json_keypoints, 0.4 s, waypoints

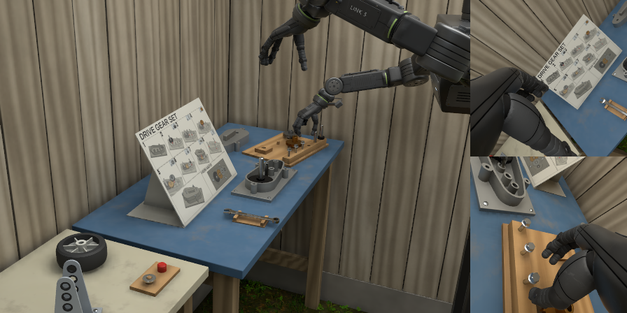R 504 -374 98, 2 0 -100, 88 47 2, 41, tips 12 13 104, 20 66 105, 6 66 105, -8 34 55, -18 33 50. L 512 319 504, 0 0 -100, -90 43 0, 81, tips 13 10 103, 18 -89 104, 3 -90 105, -11 -90 102, -24 -88 86. Base. Camera 357 1631 782, 19 -91 -37, -98 -21 2
{"right": {"points": [500.7, -374.0, 217.8, 477.0, -387.9, 97.1, 530.3, -359.2, 98.5], "thumb": [12.4, 12.9, 103.8], "index": [20.2, 66.1, 105.1], "middle": [5.5, 66.0, 104.8], "ring": [-8.1, 33.8, 55.2], "little": [-17.6, 32.5, 50.1]}, "left": {"points": [511.8, 319.4, 623.8, 466.3, 340.6, 503.7, 557.1, 297.2, 503.9], "thumb": [12.7, 10.3, 103.3], "index": [17.7, -89.1, 104.2], "middle": [3.3, -89.6, 105.2], "ring": [-10.5, -90.1, 102.1], "little": [-23.7, -87.9, 85.7]}, "base": [0.0, 0.0, 0.000]}

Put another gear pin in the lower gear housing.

{"right": {"points": [470.4, -467.5, 218.8, 444.3, -482.4, 98.7, 496.9, -452.1, 98.9], "thumb": [12.5, 12.8, 103.8], "index": [20.2, 66.2, 105.0], "little": [-17.4, 32.5, 50.3]}, "left": {"points": [511.9, 319.2, 623.8, 466.4, 340.4, 503.8, 557.2, 297.1, 503.9]}}
